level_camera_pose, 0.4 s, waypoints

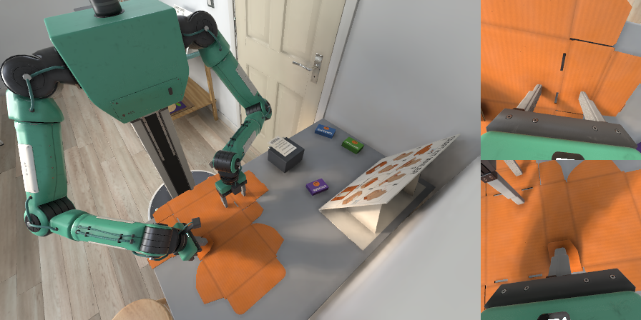R -168 749 281, 42 86 28, 59 -2 -81, 0. L -62 762 458, 6 99 -10, 82 0 58, 77. Base. Camera 1557, -4 75 66, 100 5 0
R458687320542586528559498419000 L485690365506599490582500558077 B500500500

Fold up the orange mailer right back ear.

R457681320541586529559499419000 L484694365505599490582501557076
